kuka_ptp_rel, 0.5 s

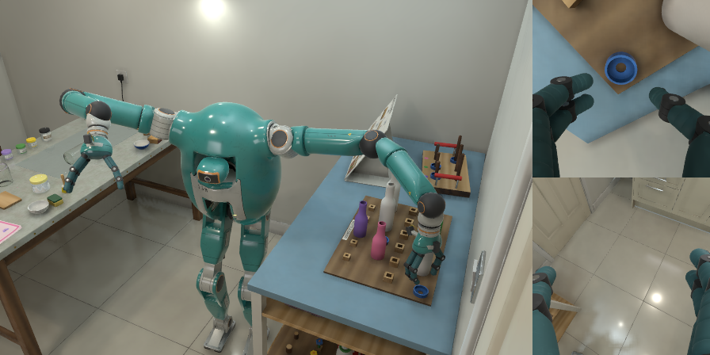R joints 115 88 -74 119 -95 59 -46, 532 -201 348, 72 27 -64, 35 -94 0, 126, tips 0 -75 146, 12 74 147, -12 74 147. L joints 52 103 -64 56 -65 70 97, 352 752 84, 9 7 -99, -64 76 0, 55, tips 0 36 145, 12 -35 147, -12 -35 147. Torso joints 467. Base. Camera 1458 595 1037, -82 -25 -51, -28 96 -1

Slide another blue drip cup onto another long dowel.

R: PTP_REL {A1 -0.01, A2 0.06, A3 0.01, A4 0.03, A5 0.02, A6 -0.02, A7 -0.02}
L: PTP_REL {A1 -3.81, A2 -3.48, A3 -1.36, A4 -0.56, A5 0.92, A6 -6.12, A7 -0.02}
L: GRIP(55.2)
